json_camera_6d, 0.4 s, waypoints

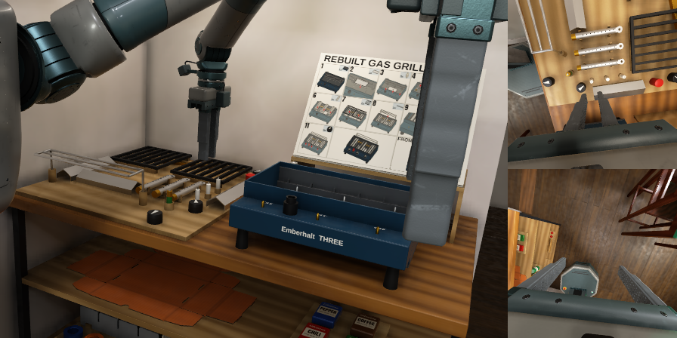R 124 15 369, -8 96 27, -29 24 -92, 128. L -116 -38 1258, -8 96 28, 42 -22 88, 26. Base. Camera 468, 8 -96 -27
{"right": {"position": [0.124, 0.015, 0.369], "rotation": [0.952, 0.154, -0.263, -0.294, 0.240, -0.925], "gripper": 0.128}, "left": {"position": [-0.116, -0.038, 1.258], "rotation": [-0.905, -0.188, 0.382, 0.418, -0.219, 0.882], "gripper": 0.026}, "base": [0.000, 0.000, 0.000]}

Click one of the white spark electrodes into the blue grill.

{"right": {"position": [0.124, 0.016, 0.369], "rotation": [0.952, 0.154, -0.263, -0.295, 0.241, -0.925], "gripper": 0.128}, "left": {"position": [-0.139, 0.024, 1.284], "rotation": [-0.905, -0.194, 0.379, 0.417, -0.221, 0.882], "gripper": 0.026}, "base": [0.000, 0.000, 0.000]}
